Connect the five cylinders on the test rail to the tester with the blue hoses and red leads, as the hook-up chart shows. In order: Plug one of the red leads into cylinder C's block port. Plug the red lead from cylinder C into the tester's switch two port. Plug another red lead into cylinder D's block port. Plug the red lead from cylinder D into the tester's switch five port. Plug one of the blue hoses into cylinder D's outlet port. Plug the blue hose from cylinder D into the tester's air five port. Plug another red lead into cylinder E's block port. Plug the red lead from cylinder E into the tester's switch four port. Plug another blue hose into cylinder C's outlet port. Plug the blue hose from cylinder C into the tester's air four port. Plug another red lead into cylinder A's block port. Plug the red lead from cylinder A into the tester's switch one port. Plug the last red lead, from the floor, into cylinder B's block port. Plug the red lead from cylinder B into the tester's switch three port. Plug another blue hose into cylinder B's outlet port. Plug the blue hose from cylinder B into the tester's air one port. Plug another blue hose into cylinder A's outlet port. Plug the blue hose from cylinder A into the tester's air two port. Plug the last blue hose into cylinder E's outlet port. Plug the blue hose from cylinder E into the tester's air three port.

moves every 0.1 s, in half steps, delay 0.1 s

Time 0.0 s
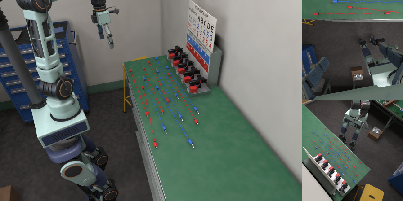C541 R432639536500600500549500413138e394557458

hold
B500501499
B502504497
B504509495
B506514492
B507518489
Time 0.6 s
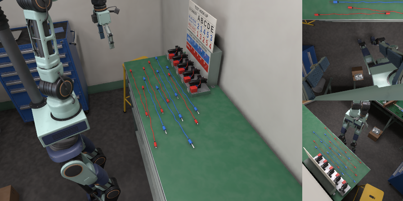C541 R433639538500600501548500412138e393557462

B508522487
B510525485
B512528483
B513531481
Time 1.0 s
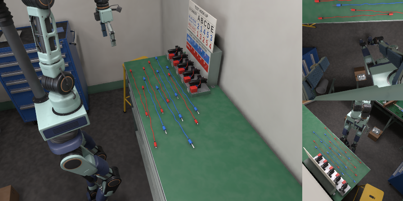C541 R435639546500600500545500411138e393557470

B513534479
B514535478
B515536478
B515536478
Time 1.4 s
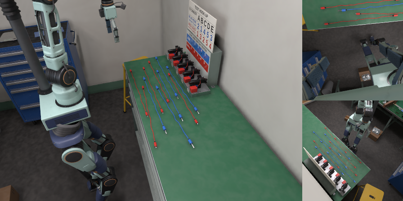C541 R440639559500600500538500408138e393557489

B515537478
B515537477
B515535478
B514533480
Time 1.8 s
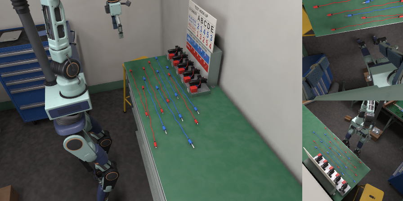C541 R446639573500600500532500405138e394557505

B513532481
B511529482
B510525484
B509522487
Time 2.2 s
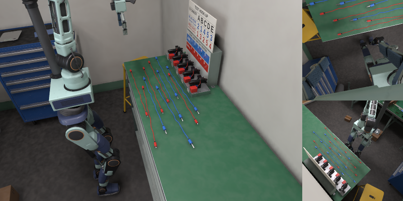C541 R451640583500600500526500404138e395557518

B508519488
B506515491
B504511494
B502506497
